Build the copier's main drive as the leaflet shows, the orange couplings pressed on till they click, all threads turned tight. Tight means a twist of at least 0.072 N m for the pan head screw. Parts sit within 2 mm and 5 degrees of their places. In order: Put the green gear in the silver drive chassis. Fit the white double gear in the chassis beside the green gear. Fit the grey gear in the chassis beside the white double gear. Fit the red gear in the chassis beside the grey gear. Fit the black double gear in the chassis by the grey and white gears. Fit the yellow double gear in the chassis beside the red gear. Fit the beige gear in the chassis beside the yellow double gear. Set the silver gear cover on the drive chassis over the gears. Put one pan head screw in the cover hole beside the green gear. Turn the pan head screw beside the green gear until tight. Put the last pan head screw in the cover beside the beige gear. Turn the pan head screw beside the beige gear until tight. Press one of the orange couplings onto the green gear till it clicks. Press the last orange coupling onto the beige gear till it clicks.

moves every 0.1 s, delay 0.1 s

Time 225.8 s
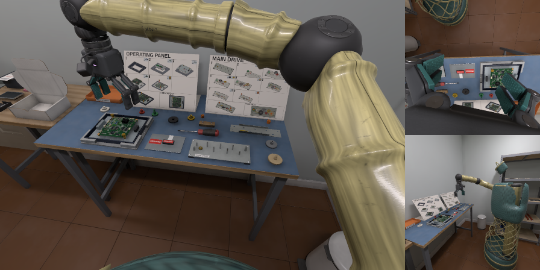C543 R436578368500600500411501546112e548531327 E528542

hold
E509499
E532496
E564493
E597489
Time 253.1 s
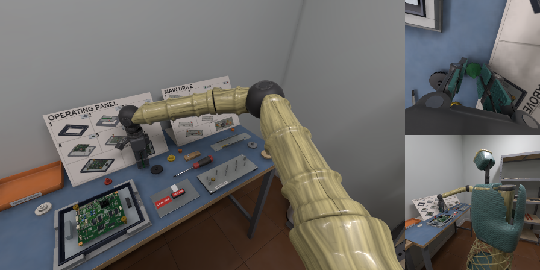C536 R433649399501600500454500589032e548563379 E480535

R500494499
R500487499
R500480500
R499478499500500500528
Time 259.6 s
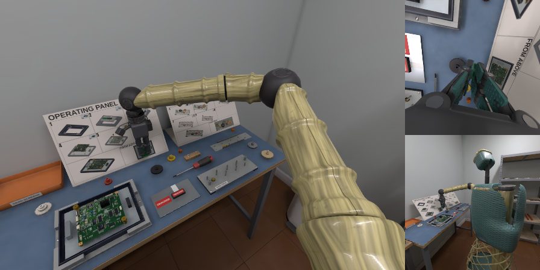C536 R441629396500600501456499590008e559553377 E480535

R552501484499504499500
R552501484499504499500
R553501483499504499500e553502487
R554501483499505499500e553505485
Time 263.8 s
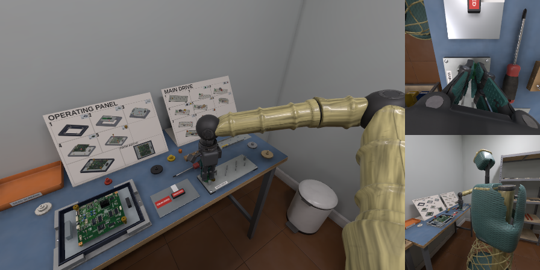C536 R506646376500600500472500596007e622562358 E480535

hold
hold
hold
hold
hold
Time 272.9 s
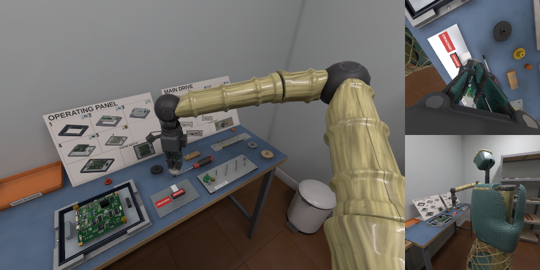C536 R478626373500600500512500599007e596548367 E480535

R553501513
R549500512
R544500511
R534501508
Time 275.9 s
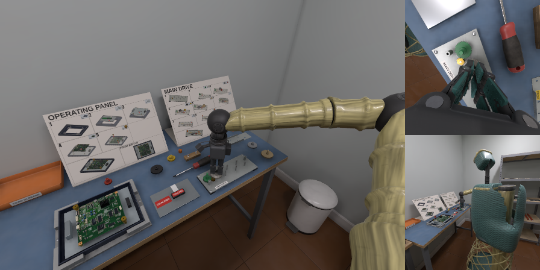C536 R515644383501600499512501599012e629562353 E480535

R500500499500500500500
hold
hold
hold
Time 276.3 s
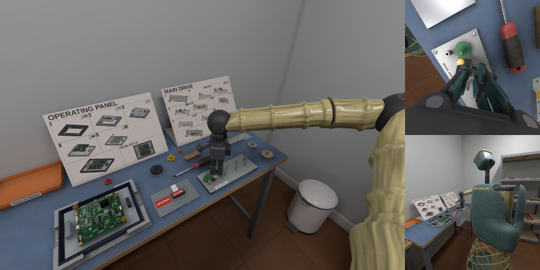C536 R515645383501600500512500599014e629562353 E480535

R499491500
R500481501
R504470504
R510464510500500500540e509492491
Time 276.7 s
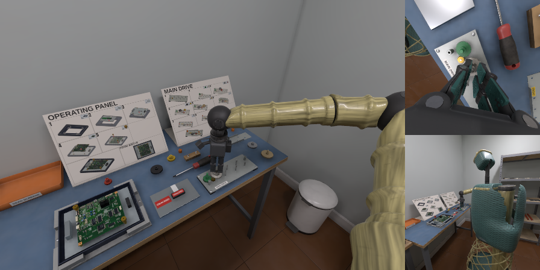C536 R516639383501600500512500599014e629560352 E480535

R521473522500500500540e513499489
R530487532500500499540e516503488
R534496537e515506489
R535499538500500500500
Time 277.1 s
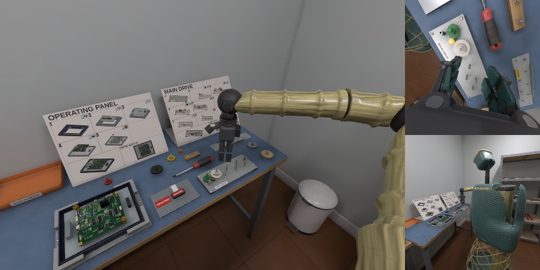C536 R526630394501600500512500599060e635559347 E480535

R535499538
R535499538
R535500537
R536501537
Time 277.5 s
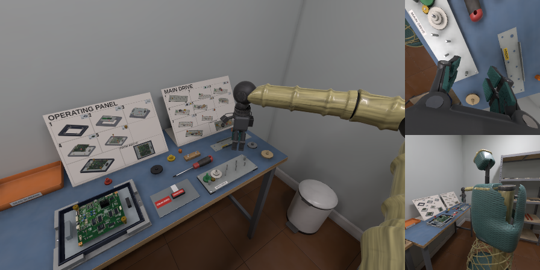C536 R541629411500600499512501599060e640562343 E480535

R535501537
R533500536e501505500
R529500532
R524501526
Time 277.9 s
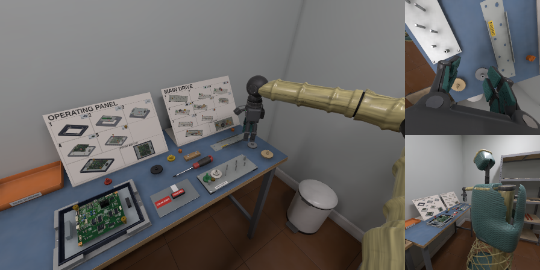C536 R557629427500600499512501599060e641563342 E480535

R516503518
R510507512
R505510508
R504512506
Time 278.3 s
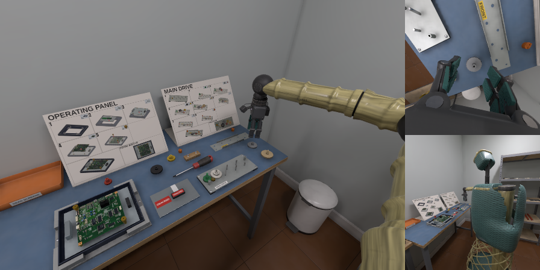C536 R564632435500600499512501599060e641564343 E480535

R502513503
R501513501
R500512500
R499510500
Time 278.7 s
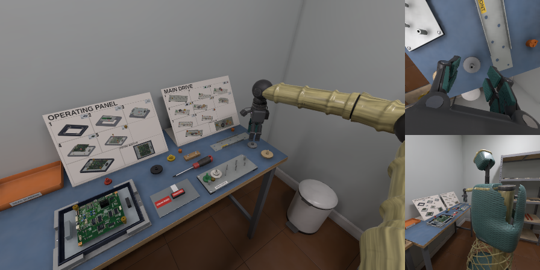C536 R565638436501600499512501599060e640566344 E480535

R499506499
hold
hold
hold
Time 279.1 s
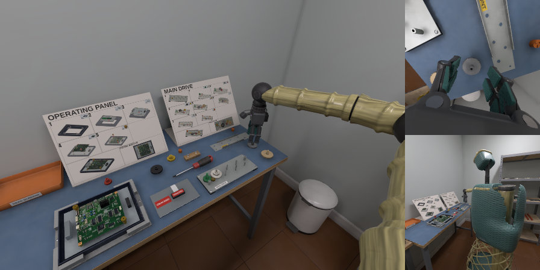C536 R565640436501600500512500599060e640566344 E480535

hold
hold
hold
R500499499
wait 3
R501504499500500500464
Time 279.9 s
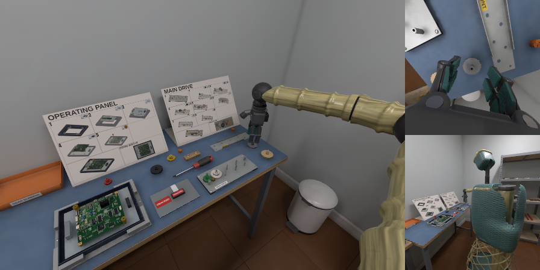C536 R565640436501600500512500599060e640566344 E480535

R502509498
R503514498
R502516499
R500513499
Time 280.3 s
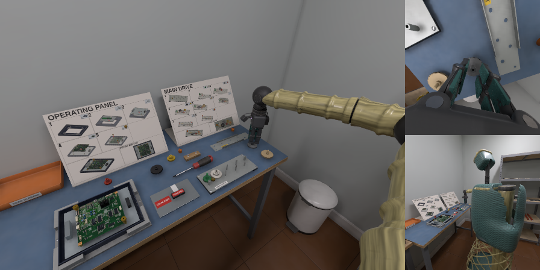C536 R566645435501600499512500599024e641568343 E480535

R499509500
R499504500
R500501499
R501500499500500499476
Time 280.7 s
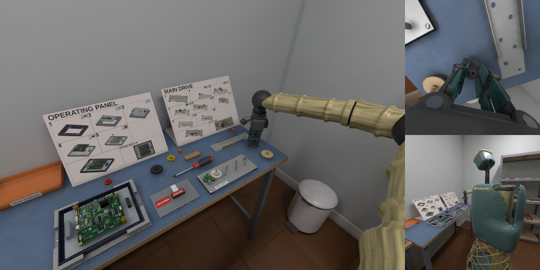C536 R566648435501600500512500599024e641569344 E480535

R500499499
R498499500500500500500
hold
hold
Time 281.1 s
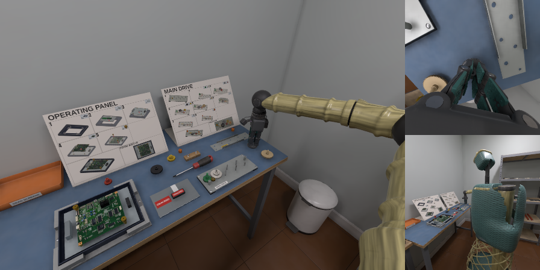C536 R566648435501600499512500599010e641569344 E480535

hold
R500491499
R500481499
R498468498e502494497
R496458496e502493497
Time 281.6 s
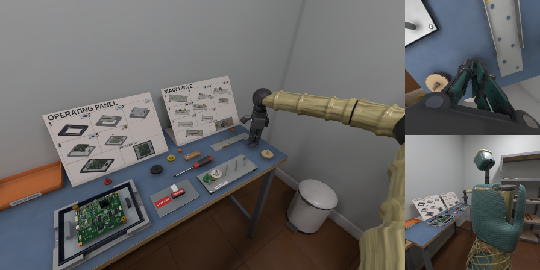C536 R566645435501600500512500599010e641568343 E480535

R487460486
R478469474
R471483466
R469494462
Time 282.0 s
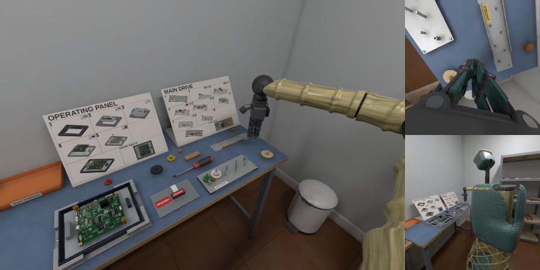C536 R561629429501600500512500599010e642564341 E480535

R467500460
R466501460
R466500460
R466500460
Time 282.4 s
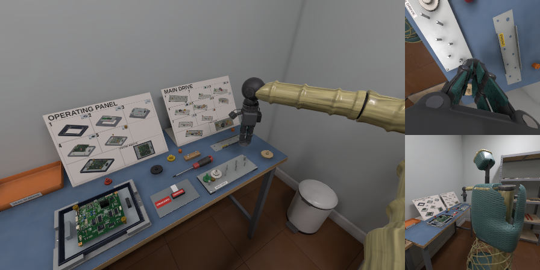C536 R547627413501600500512499599010e643562341 E480535

R468501463e495499505
R472501467
R478503475
R483504482
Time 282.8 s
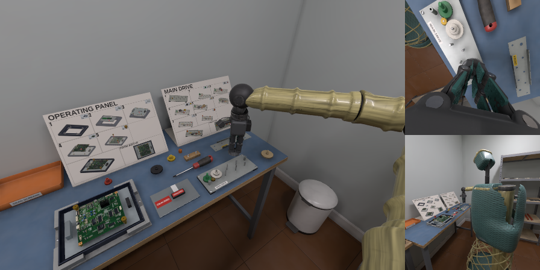C536 R534627397501600500512500599010e640561343 E480535

R488507488
R492510492
R496513496
R498514498
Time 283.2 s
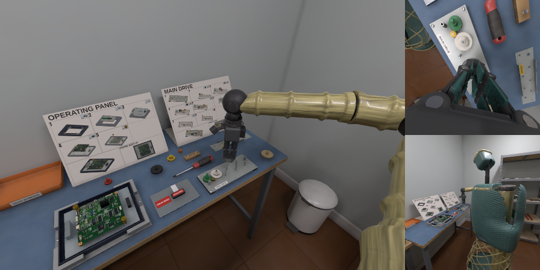C536 R528630391501600500512500599010e638561345 E480535

R499513499
R500511499
R500506499
hold
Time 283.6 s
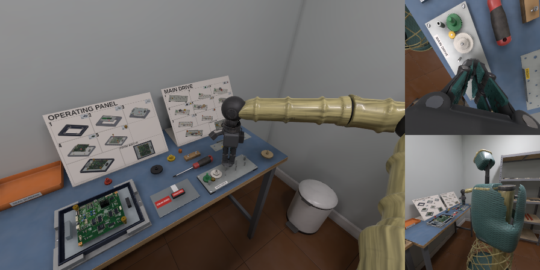C536 R528636390501600499512500599010e638562345 E480535

hold
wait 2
R500501500
R500503500
R500505499
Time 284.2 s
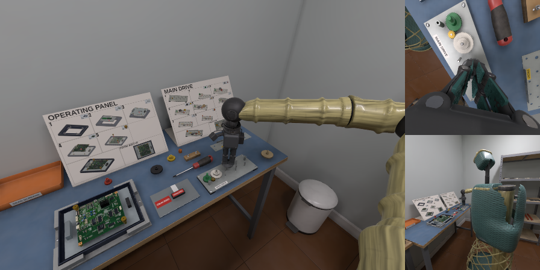C536 R528637390501600500512500599010e638562345 E480535

R500505499
R499505500
R500505500
R500503499
